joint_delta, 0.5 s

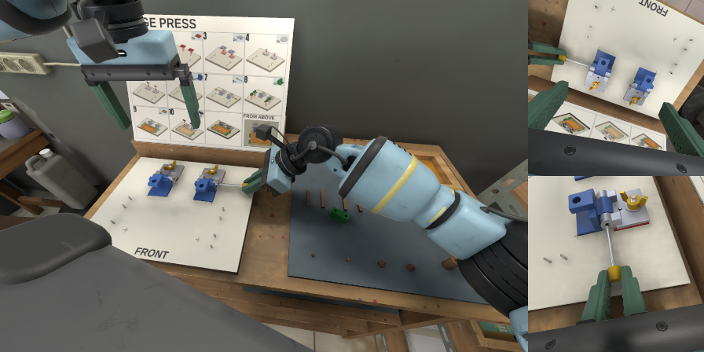R joints 103 2 -80 77 -80 59 -41, 471 188 42, -20 68 -71, 96 28 0, 14. L joints 153 63 -94 117 -64 106 -99, 399 308 241, -1 0 -100, -42 91 0, 110. Torso joints 376. Base. Head 23 48. Camera 198 31 426, 62 26 -74, 39 -92 0

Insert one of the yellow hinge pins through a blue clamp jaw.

R500483497488495495506486 B500500500
